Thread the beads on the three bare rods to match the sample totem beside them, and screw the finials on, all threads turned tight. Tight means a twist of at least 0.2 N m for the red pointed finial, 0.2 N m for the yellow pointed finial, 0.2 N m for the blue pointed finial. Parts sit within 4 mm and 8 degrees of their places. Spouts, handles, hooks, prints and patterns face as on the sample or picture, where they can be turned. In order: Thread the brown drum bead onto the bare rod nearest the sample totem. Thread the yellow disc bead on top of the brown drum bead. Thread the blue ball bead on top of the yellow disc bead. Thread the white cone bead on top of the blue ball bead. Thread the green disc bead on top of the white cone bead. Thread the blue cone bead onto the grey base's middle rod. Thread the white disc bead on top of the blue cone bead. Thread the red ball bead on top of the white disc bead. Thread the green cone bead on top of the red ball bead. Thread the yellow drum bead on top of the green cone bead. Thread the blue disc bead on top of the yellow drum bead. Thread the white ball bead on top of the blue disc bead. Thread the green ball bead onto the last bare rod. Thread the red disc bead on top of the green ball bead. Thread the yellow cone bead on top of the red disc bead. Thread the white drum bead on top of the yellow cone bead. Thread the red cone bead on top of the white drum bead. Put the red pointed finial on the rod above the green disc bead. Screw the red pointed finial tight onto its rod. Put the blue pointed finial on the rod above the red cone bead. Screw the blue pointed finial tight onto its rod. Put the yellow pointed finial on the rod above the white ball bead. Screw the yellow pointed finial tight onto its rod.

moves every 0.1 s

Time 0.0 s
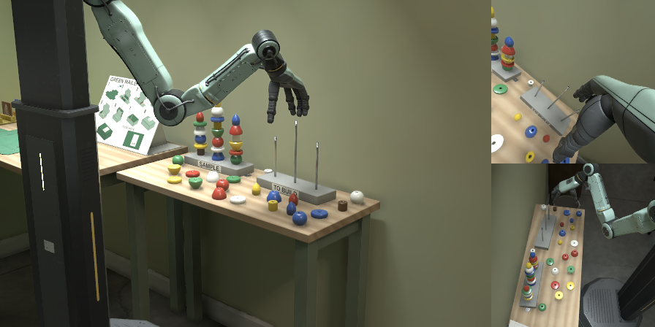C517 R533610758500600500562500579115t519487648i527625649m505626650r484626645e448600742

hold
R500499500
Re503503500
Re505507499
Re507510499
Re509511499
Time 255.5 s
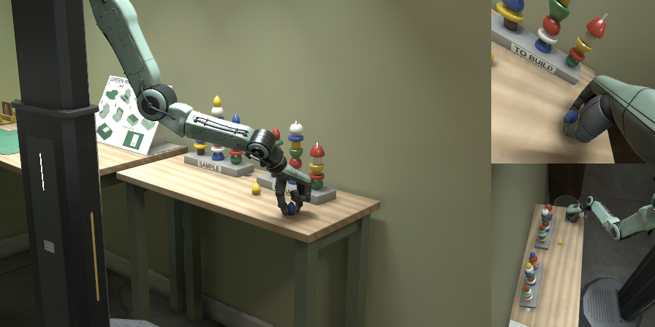C517 R539679734500600500587500549012t519532649i521575650m508552586r487548577e437595738

R500493501500499500500t502519495i503482494m500500496r500500496
R501481502500497500500m500500496
R503468505500492500500m500500496r500500497
R504459509500486500500m500500496r500501497
R506457512500482500500
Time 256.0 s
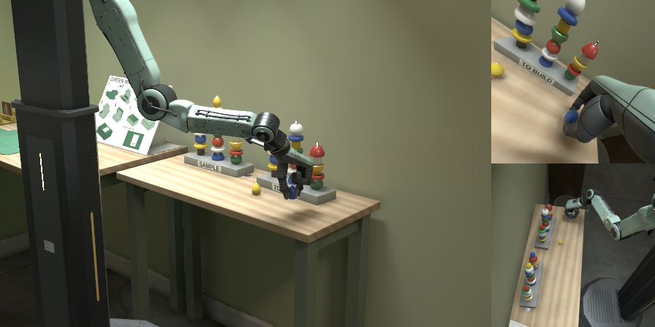C517 R541664737501600499578500562012t520532648i521575650m508552580r487549572e437595738

R507460514500481501500m500500496r500501497
R508463515500481501500
R509466516501481501500m500501497r500501497
R510468517501481501500
R511469518501481501500
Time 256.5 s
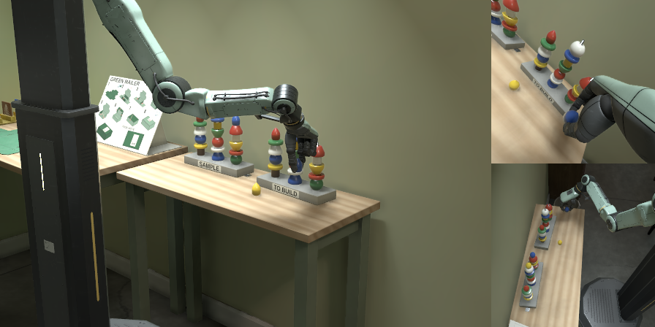C517 R545646746500600500551500586012t520532648i521575650m509553576r487550568e449590737

R512471518500481500500m500501499r500501499
R513472519500481500500
R514473522501481501500
R516473524501482501500
R519476525500483500500
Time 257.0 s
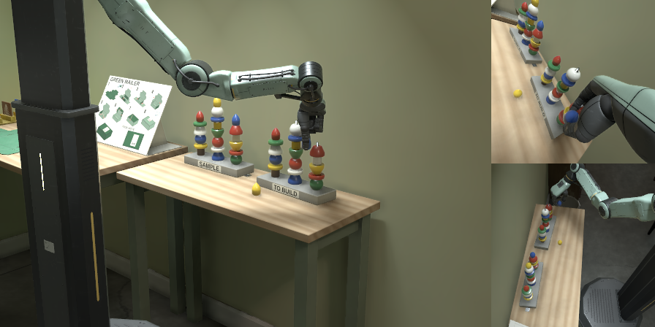C517 R553631757500600500518500598013t520532648i521575650m509554576r487551567e466578739

R521480526500484500500
R521483525500486500500
R519488522500490500500
R518493518500494500500
R513496512500496500500
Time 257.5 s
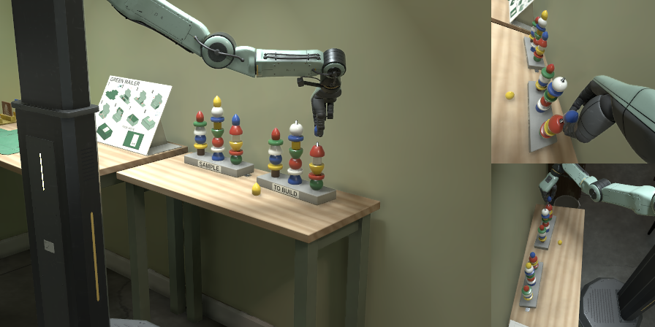C517 R564624769500600499497501600013t520532648i521575650m509554576r487551567e484558744

hold
R501500501
R500500499501501499500
hold
R499501500
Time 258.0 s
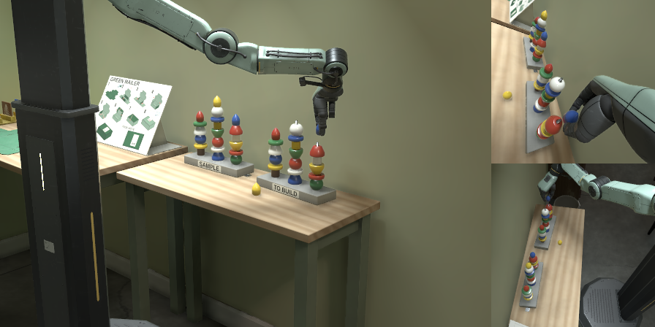C517 R565624770500600500497500600013t520532648i521575650m509554576r487551567e486555744

hold
hold
R498499500
R497500500
R496504500
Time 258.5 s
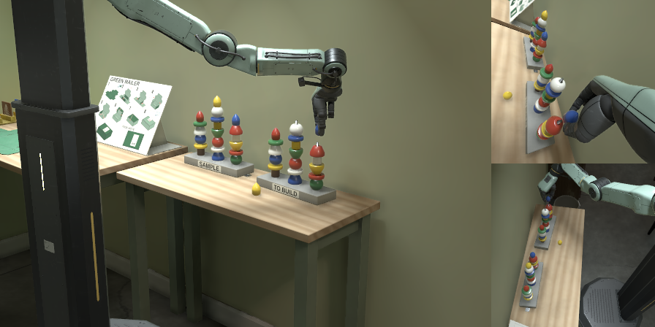C517 R564624770500600500497500600013t520532648i521575650m509554576r487551567e485556745

R495507500
R496510500
R499511500
R500509500
R500507500
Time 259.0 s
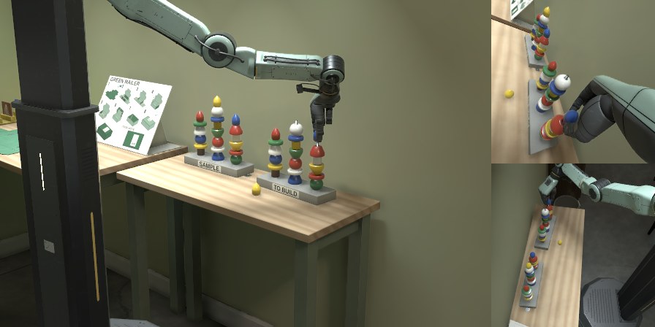C517 R563630770500600500497500600013t520532648i521575650m509554576r487551567e484557745

R500506500
R500505500
R499504500
R500503501
R500503501
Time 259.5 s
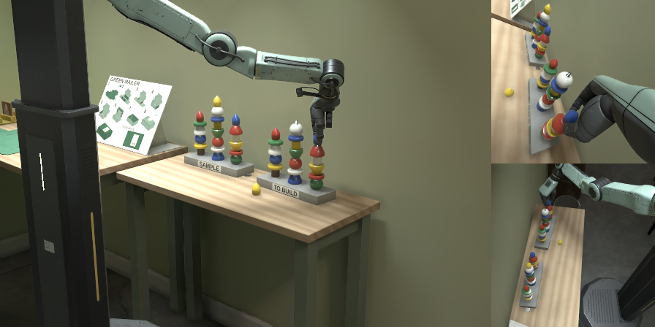C517 R563632770500600500497500600013t520532648i521575650m509554576r487551567e485556745

R500502500
hold
hold
R500501500500507500500t503526492i504476491
R500501500500514500500t503528491i504474490
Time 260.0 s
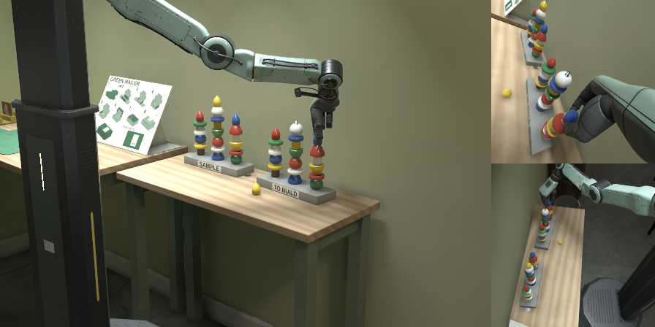C517 R563633770500600500504500600012t520533648i521575650m509554576r487551567e483559745

R500500500500517500500
R500500500500520500500t503528491
R500501500500524500500
R500500500500527500500
R500500500500529500500
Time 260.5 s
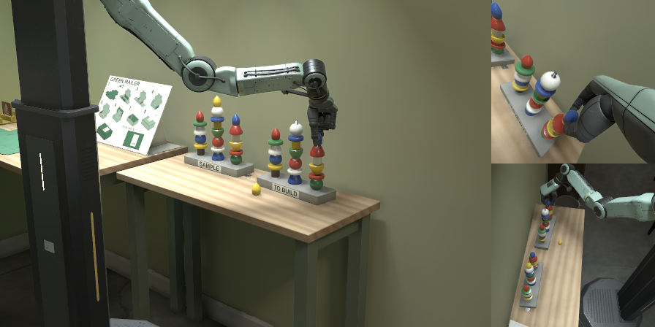C517 R563632770500600500547500589012t519533648i521575650m509554576r487551567e469575745

R500501500500531500500
R500500500500534499500
R500500500500535499500
R500500500499533500500
R500500500499532500500
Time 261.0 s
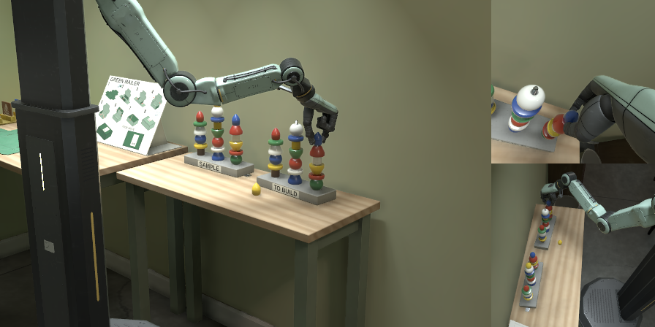C517 R563633770500600500590500544012t519533648i521575650m509554576r487551567e454587750

R500500500500532500500
R500500500500531500500
R500500500499531500500
R500500501499532500500
R500500501499532500500
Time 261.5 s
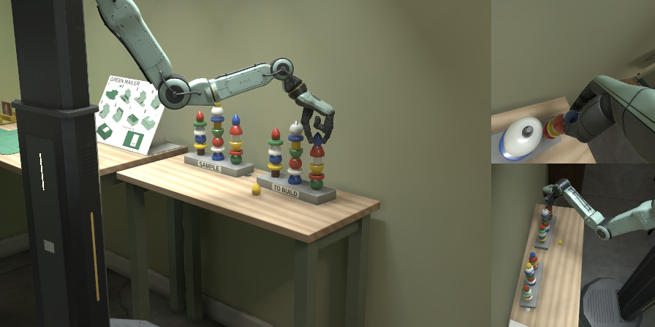C517 R563633769500600501599500484012t519533648i521575650m509554576r487551567e448591756

R500500501499532500500
R500500501499532500500
R500500501499533501500
R500501501499535501500
R500501501499536501500
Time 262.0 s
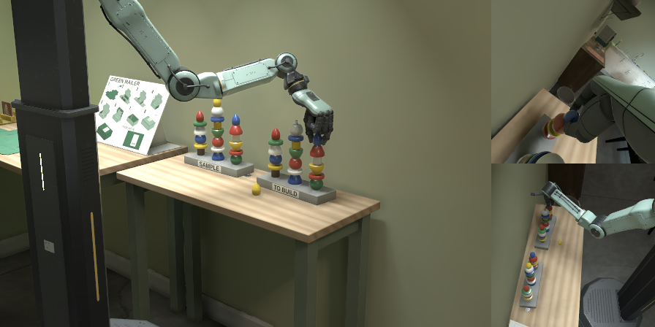C517 R563633769501600500570500428012t518533648i521575650m509554576r487551567e454586764

R499500501499534501500
R499500501500532501500t506528491
R500500501500522501500i505473490
R500500501499509501500
hold
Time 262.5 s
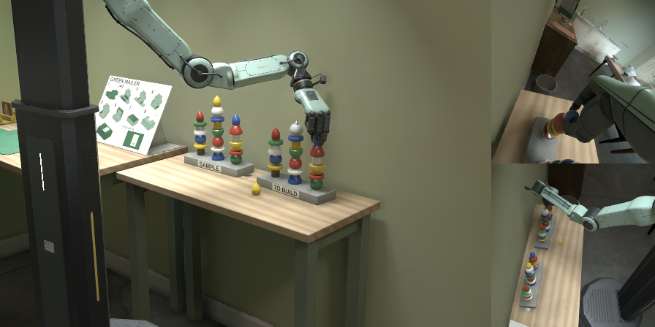C517 R562633769501600500537499407012t519533648i522575650m509554576r487551567e465577770

hold
R501500501500498501500t504525492i503476491
R501500501500497501500t502512498i501489497
R501500501501497501500t500499500i501500500
R501500501501496501500i501500500
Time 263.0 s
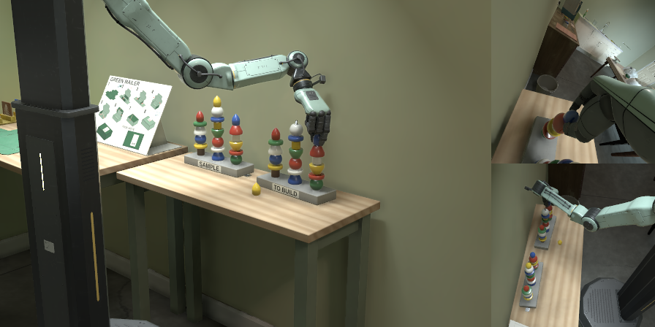C517 R562632769500600500540500408014t519532649i522577650m509554576r487551567e464577770

R501500501500493500500i500501500
R500499501500489500500t500499500
R500499501500481500500i500501500
R500499500500474500500t500495500i499506500m500499502r500499502
R499500500500469500500t500493500i498510499m500499507r500498506
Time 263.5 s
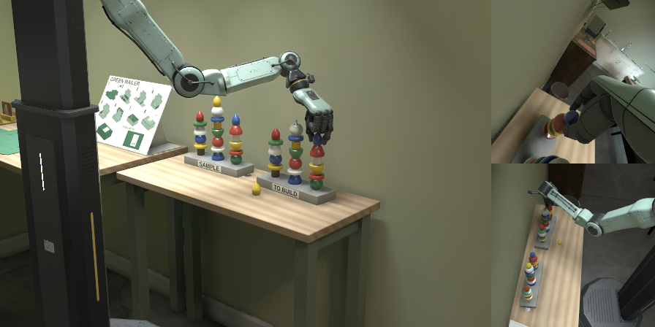C517 R563632769500600500569500427020t519528649i521581651m509553577r487551568e457583767

R500500500500467500500t500495500i498508499m500499510r500498509
R500500500500466500500t501499500i499503499m499499509r500498508
R500500500501467500500m499500506r500499506
R500501500501468500500i500499500m500500504
R500501500500468500500r500500502
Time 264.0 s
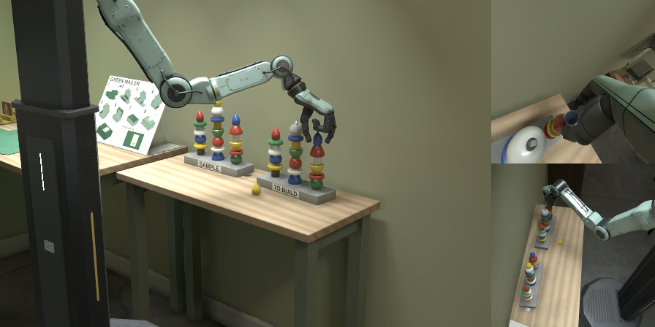C517 R563632770500600499598500482024t520526648i520587650m508552588r487548579e449590758

R500501500500468500500
R500500500501469500500
R501500500501469500500
R501500500501468500500
R500500500501468501500
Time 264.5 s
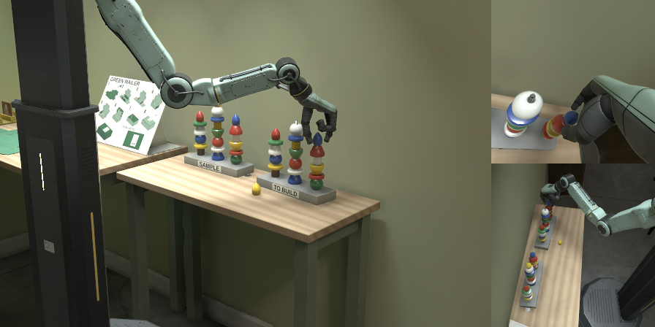C517 R563632770501600499591500542024t520526649i520587650m508552589r487548579e451589752

R499500501501468501500
R500499501501467501500
R500500500501466501500
R500500500501467501500
R499500500500469501500
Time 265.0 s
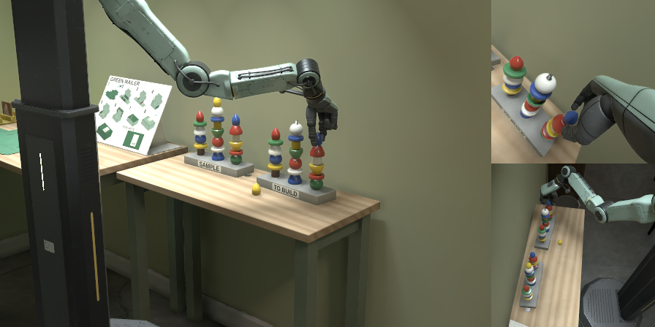C517 R563632770500600500549500587024t520526649i520586650m508552589r487548579e465579746

R499499500500471501500
R499499500500472501500
R500499500500476500500
R500499501501481500500
R500500501500483501500
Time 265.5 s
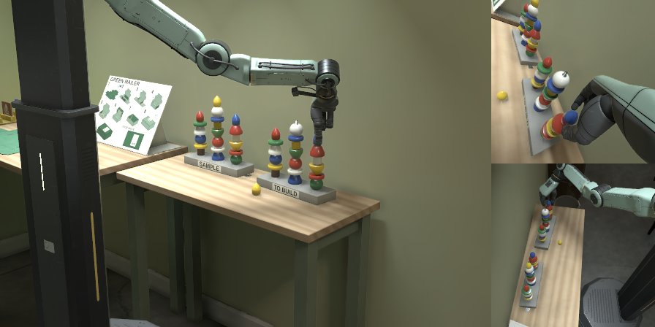C517 R563632770500600500505500600024t520526649i520586650m508552589r487548579e480563744

R499500500500487501500
R499499500500494500500
hold
hold
hold
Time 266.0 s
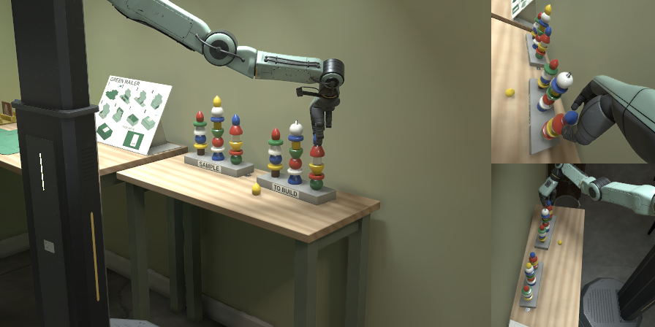C517 R563632770500600500497500600024t520526649i520586650m508552589r487548579e485556745

hold
R500500500500502500500t500503500i500498500
R500500500500503500500t499506500i500494500
R500500500500503500500t500509500i501491500
R500499500500502500500t500511500i501490500
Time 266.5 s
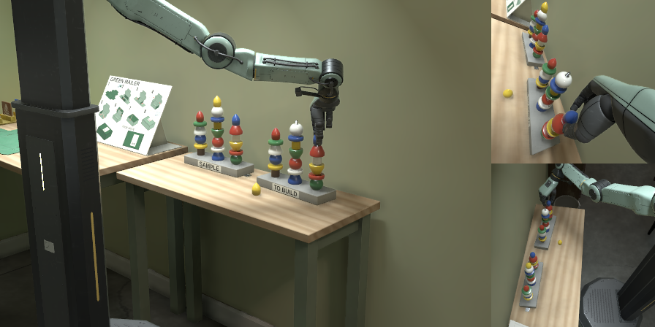C517 R563632770500600500501500600015t520531649i521580650m508552589r487548579e484558745

R500500500500502500500t500498500i501490500
R500500501500504500500t500505498i500497499
R500501501500511500500t502515495i502488495m500500497r500500497
R500500500500518500500t503527492i504481492m500500496r500500496
R500499500500522500500t503527491i503480492
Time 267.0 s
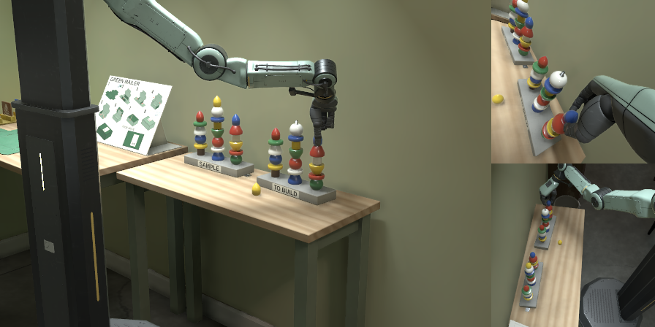C517 R563632770500600500521500598011t518533648i522576649m508552586r487548576e478566745

R500499500500526499500t504528491i503478492m500500496r500500497
R500499501500529499500t505527492m500500496r500500497
R500499501500531499500m500500496r500500497
R501500500500532500500m500500496r500501497
R501500500500533500500m500500496r500501497
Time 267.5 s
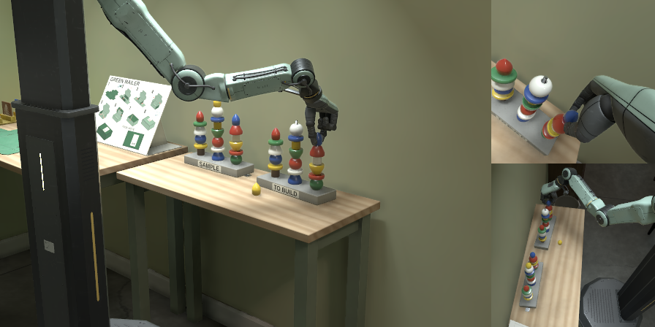C517 R563632769499600500571500570011t519534648i521576649m509552580r487549572e461582747

R500500501500534500500
R500500501500533499500m500501497r500501497
R501500501499532499500
R501500501499532500500
R501500501500531500500m500501499r500502499
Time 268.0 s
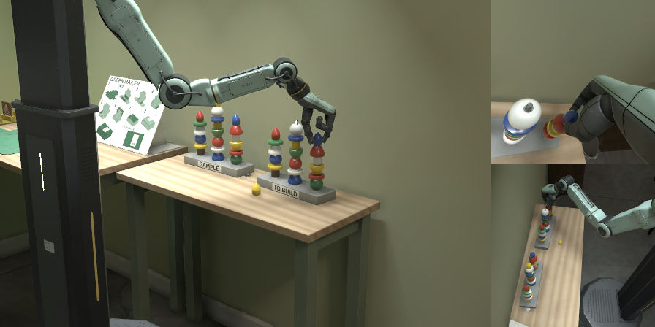C517 R563632769500600501599500515011t518534648i521576649m509553576r487550568e450590753

R500500501499531500500
R500500501499531500500
R501500501499531500500
R501500500499532500500
R501500500499533500500
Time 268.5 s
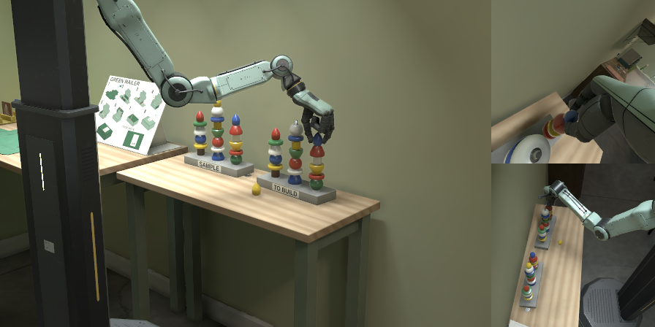C517 R563632769501600501590500456012t518534648i521576649m509554576r487552568e449590760

R501500501499535501500
R500500501499536501500t507527491
R500500501499536501500
R500500501499533501500
R501500501499528501500
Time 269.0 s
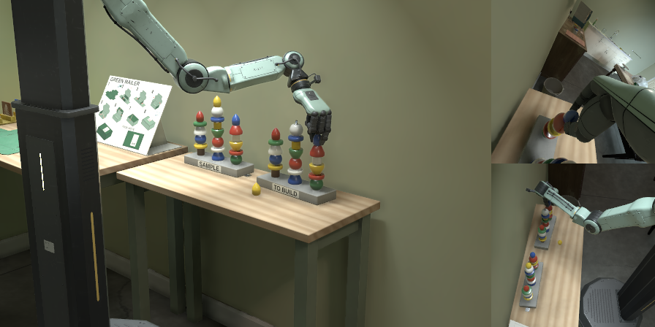C517 R562632769501600500545500411012t518534648i521576649m509554576r487552568e461581769

R501499501499516501500
hold
hold
R501499500500499501500t505519495i503484495
R501500500500498501500t501505499i500495499
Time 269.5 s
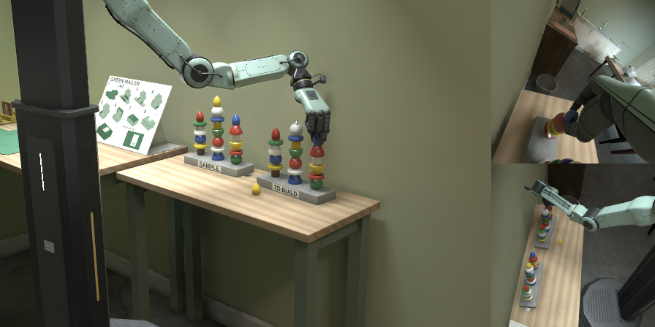C517 R562632769500600500538500407012t519534648i521576649m509554576r487552568e465577770

R501500501500497500500t499500500i500501500
R501500501500497500500t500499500
R500500500500497501500
R500500500500495501500t501499500i500500499
R500500500500485500500t501497500i500503500
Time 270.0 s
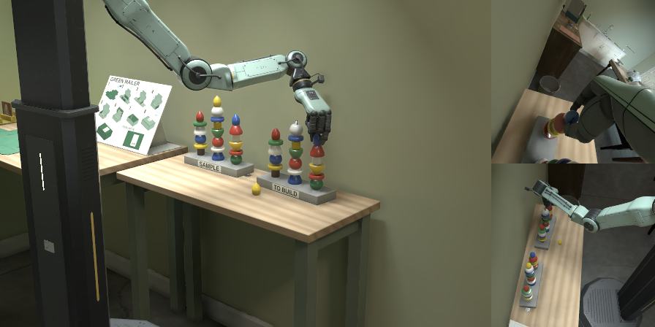C517 R563632769500600500546500411016t518531648i520579649m509554576r487552568e463578770

R500500500500475500500t501493499i499508500m500499505r500498504
R500500500500469500500t501494500i499508501m500498508r500497507
R500500500500466500500i499505500m500498509r500497508
R500501500500465500500i500501501m499500507r500499507
R500501499500466500500m499500506r500500505
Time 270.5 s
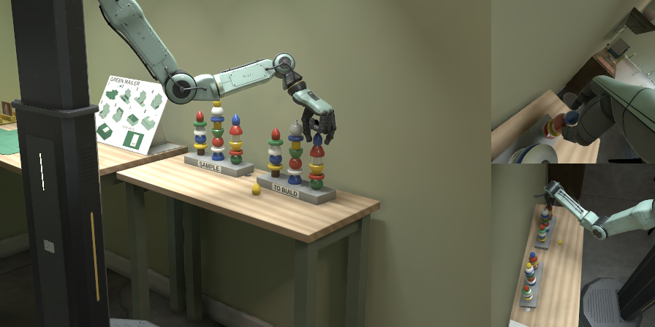C517 R563632769500600499589500454025t519525648i520587650m508552586r487549577e452588762

R500500500501468500500t500501500m500500503r500500503
R500500500501469500500m500500502
R500500500501469499500r500500501
R500500500501469499500m500501501
R500500500500469500500
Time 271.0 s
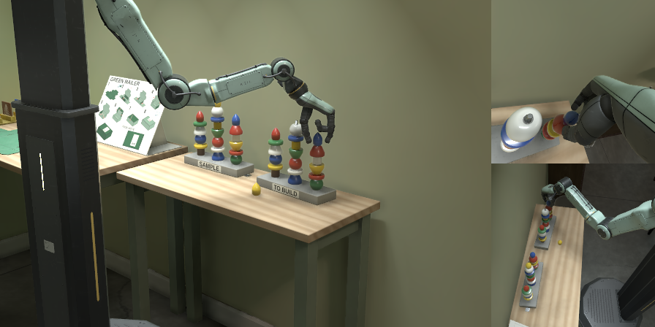C517 R563632770501600499599499512025t519526648i520587650m508552589r487549580e449591755

R500500500500469501500
R500500500501468501500
R500500500501468500500
R500500500501468501500
R500500501501467501500
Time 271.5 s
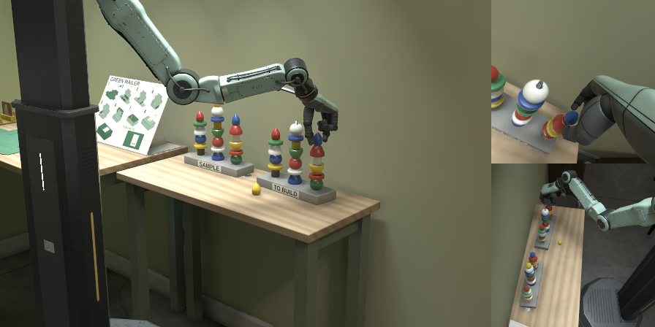C517 R563632770501600499574500567025t519526648i520587650m508553589r487549580e457586749

R500500501501466501500
R500500500500468501500
R500500500500470501500
R499500500500471501500
R499499500501474500500
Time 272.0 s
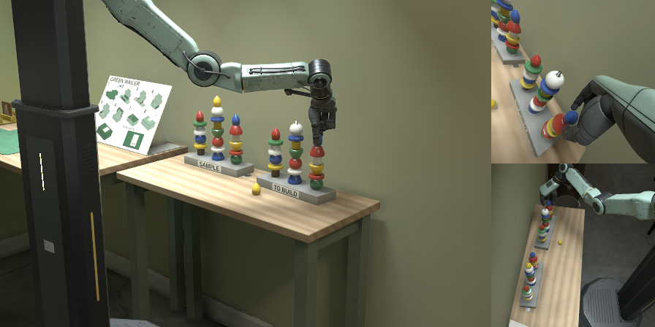C517 R563632770500600500524500597025t519526648i520587650m508553589r487549580e473571745

R499499500501478500500
R500500500500481500500
R500499500499484500500
hold
R499499500500498501500
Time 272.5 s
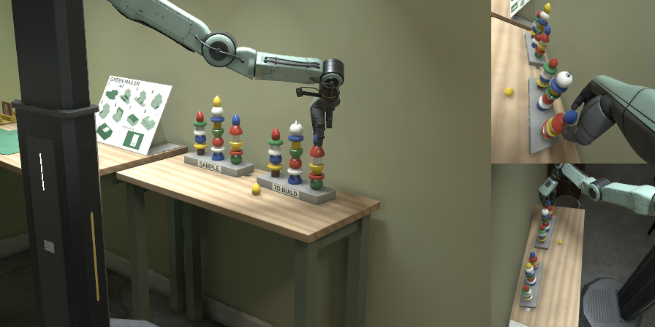C517 R563632770500600500497500600025t519526648i520587650m508553589r487549580e485557745

R499500500
R500500500500500500500
hold
Rt500501500i500496499
R500500500500501500500t500505500i500493499
R500499500500503500500t500508500i501490500
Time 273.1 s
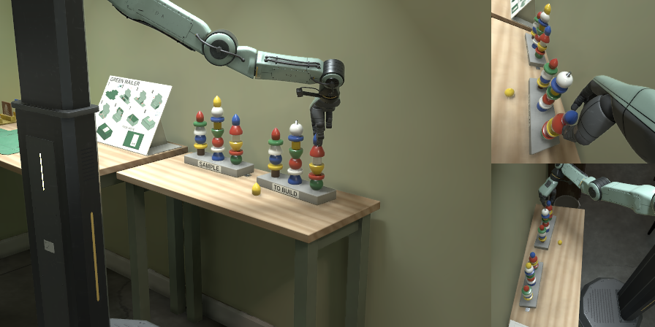C517 R563632770500600500497500600022t519527648i520583650m508553589r487549580e485556745

R499499500500503500500t500510500i501489500
R499500500500503500500t500500501i501493500
R500500501500503500500t502506498i501495498m500500499r500500499
R500501501500504500500t502517495i502486495m500500496r500500496
R500501500500511500500t504528491i504478491
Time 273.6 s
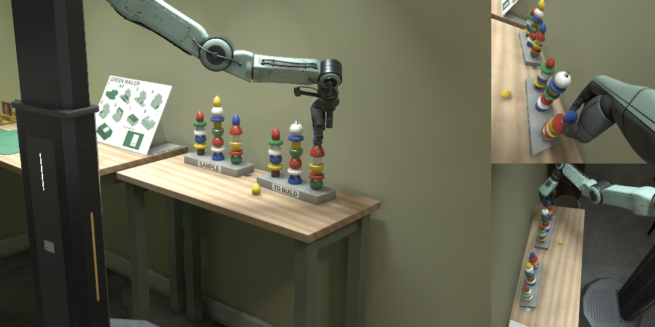C517 R563632770500600500504500600014t519531648i521576649m508553588r487549578e482560745

R500500500500518500500m500500496r500500496
R499499500500522500500t504528491i504476491m500500496r500500497
R500499500500526500500m500500496r500500497
R500500500500530499500t506527492m500500496r500500497
R500499500500531499500t507527492m500500496r500501497
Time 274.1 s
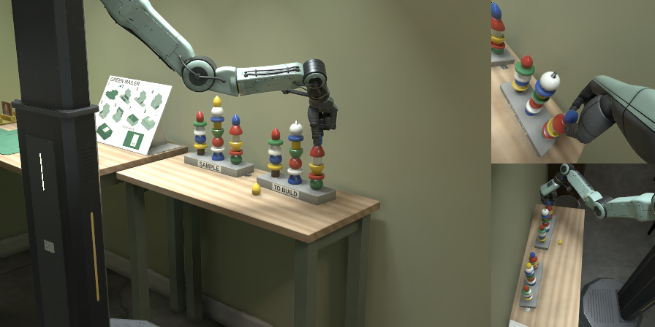C517 R563632770500600500547500588012t516533648i522575649m508553581r487549573e467577746

R500500500500532500500
R500500500500534500500m500500497r500501497
R500500501500534499500
R500500501499533499500t508527492m500501497r500501498
R500500501499532500500
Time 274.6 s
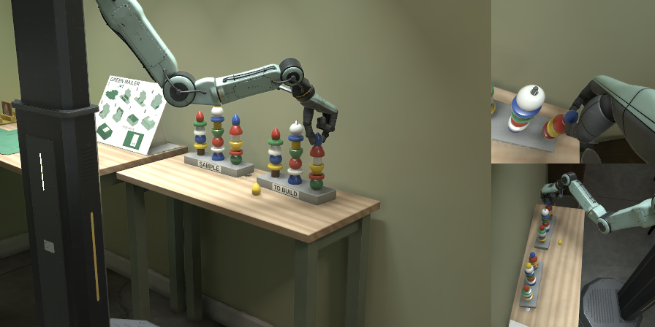C517 R563632769500600500590500543012t517533648i522575649m508553577r487550569e453588751

R500500501500532500500i503477492r499502499
R500500501500531500500
R500500501499531500500
R500500501499531500500
R500500501499531500500
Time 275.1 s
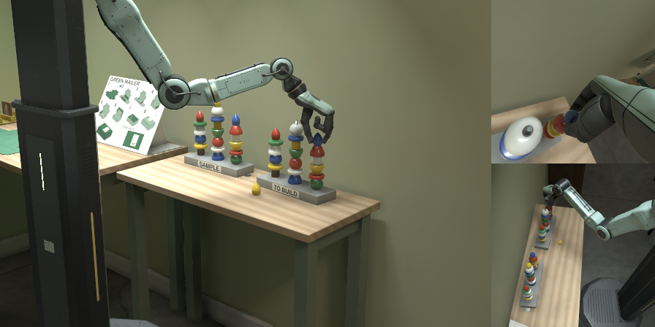C517 R563632769500600501599500484012t517533648i521576650m508554575r486552568e448591757

R500500501499532500500
R501500501499533501500
R501500501499535501500t508527491
R500500501499536501500
R500500501499536501500
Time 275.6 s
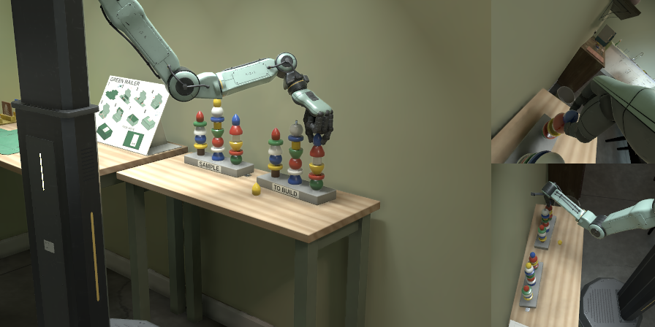C517 R562632769501600501569500428012t518534648i521576650m508554575r486552568e455585765

R501500501499533501500
R501500501499527501500
R501499501499515501500
hold
hold
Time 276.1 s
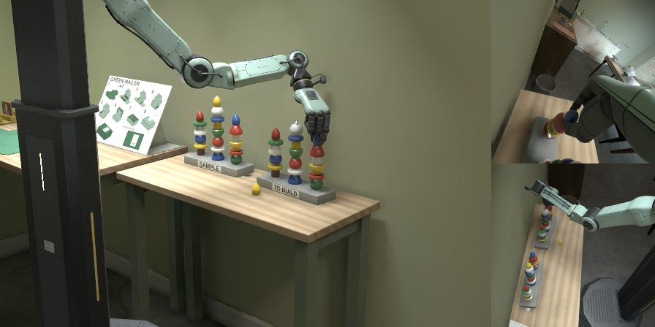C517 R562632769501600500537499407012t518534648i521576650m508554575r486552568e465577771

R501500501500498501500t508524493i503478493
Rt503511497i501490497
R501500501500497500500t499500500i501500500
R501500501500496500500t499499500i501500500
R501500501500497501500i501500500
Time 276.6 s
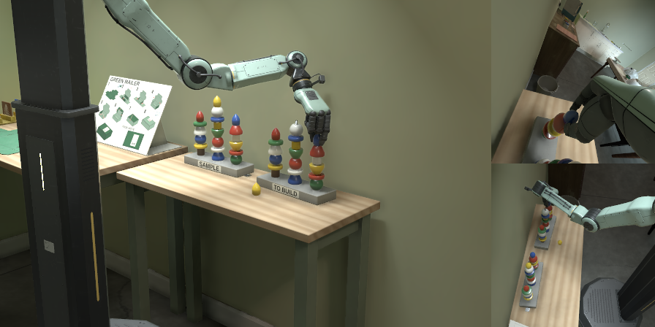C517 R562632769501600500541499409015t517532648i521578650m508554575r486552568e463578770

R500500500500495501500t501500500i500500499
R500500500500485501500t501499500i500501500
R500501500500475500500t501495500i499505500m500499502r500499502
R500500500500469500500t501493500i498508500m500499507r500498506
R500500500500466500500t501495500i498506500m500499510
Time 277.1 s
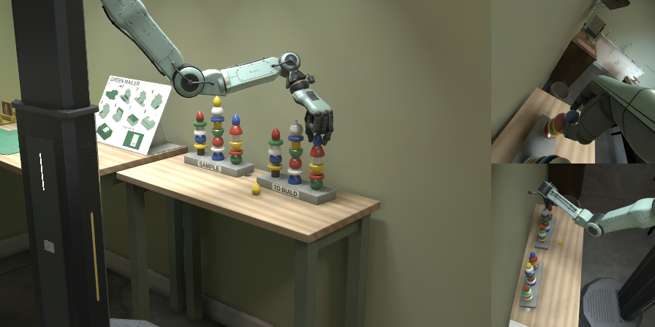C517 R563632769500600499569500428022t518527648i520584650m508553578r486551570e456584766

R500500500501465500500t501498500i499503500m500499509r501499507
R500501500501466500500m500500503r501499506
R500500500500468500500m500500503r501498505
R500500500500469499500t500501500m500500503r500499503
R500500500501469500500
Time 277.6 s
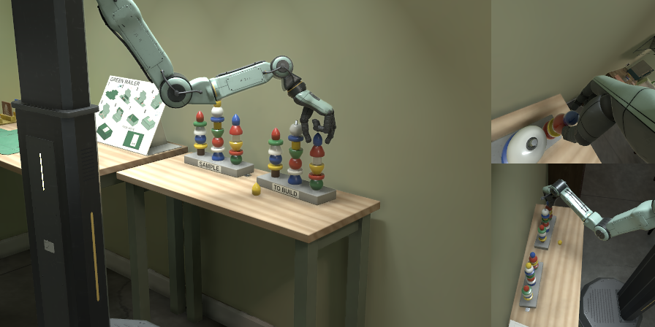C517 R563632770500600499598500483025t519525648i519587650m508552587r487548579e449590758

R500500500501469500500m499501502
R501500500501469500500
R500501500501468500500
R500500500501468500500
R500500500501468501500
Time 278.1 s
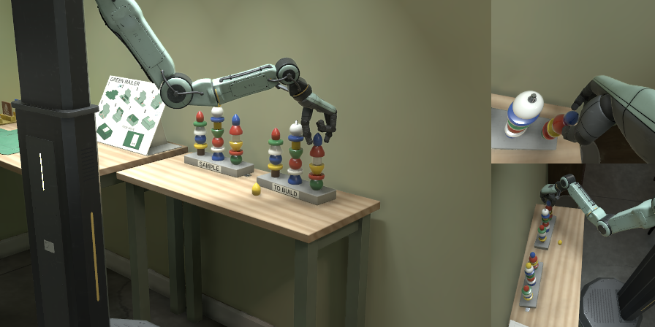C517 R563632770501600499591500542025t519526648i519587650m508553589r487549580e452589751

R500500500500468501500
R500500500500467501500
R500500501501466501500
R500499500501468501500
R499499500501470501500
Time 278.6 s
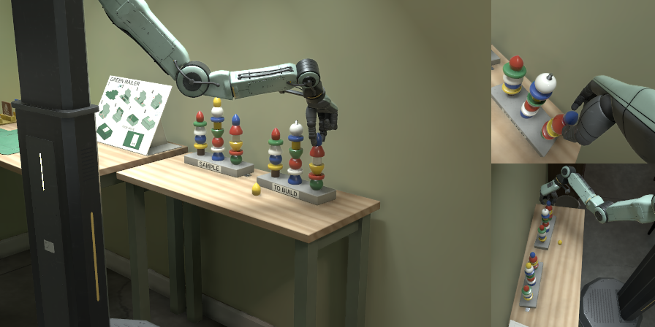C517 R563633770500600499549500587025t519526648i519587650m508553589r487549580e466578746

R499500500500471501500
R499500500500474500500
R500499501500478500500
R500499500500481500500
R500499500500485501500
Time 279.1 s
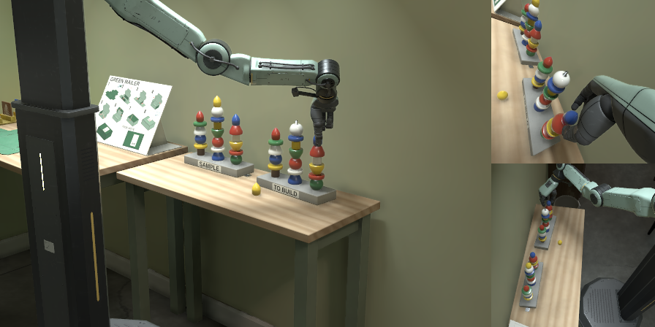C517 R563633770501600500505500600025t519526648i519587650m508553589r487549580e482561745

R499500500500491501500
hold
hold
R500499500
hold
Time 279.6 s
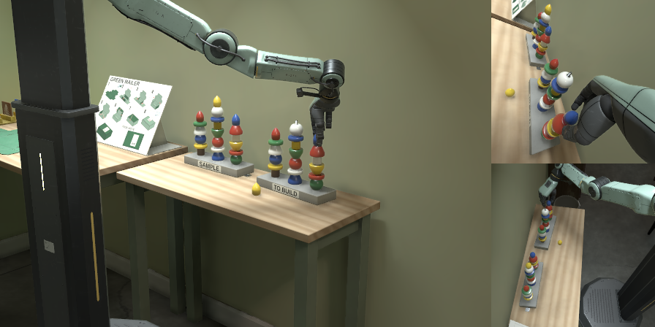C517 R563632770500600500497500600025t519526648i519587650m508553589r487549580e486555745

Rt500501500i500498500
R500500500500502500500t500505500i500494500
R500500500500503500500t500508500i501491500
R499500500500503500500t500510500i501489500
R500499500500503499500t500499500i501489500
